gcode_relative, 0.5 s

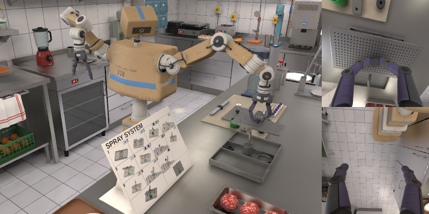R 288 -192 289, 0 0 -100, 0 100 0, 126, tips 0 -74 146, 0 74 147. L 17 767 165, 0 0 -100, -23 97 0, 17, tips 0 16 145, 0 -17 146. Base. Camera 1331 1062 774, -76 -51 -40, -56 83 1

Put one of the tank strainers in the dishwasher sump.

T1 G91 G1 X0.2 Y0.5 Z0.0
T2 G91 G1 X0.7 Y-0.8 Z-78.1 A-1.1 B0.1 C-0.4 S1.8
